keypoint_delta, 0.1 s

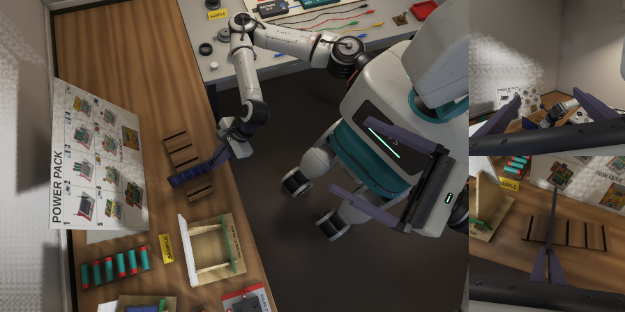R -57 848 327, -46 86 -22, -44 0 90, 7. L 219 458 193, -85 2 52, 50 -23 83, 128. Base. Camera 895, 1 92 39, 100 -1 0

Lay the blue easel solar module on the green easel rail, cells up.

R500495500497500506503500494 L500500500
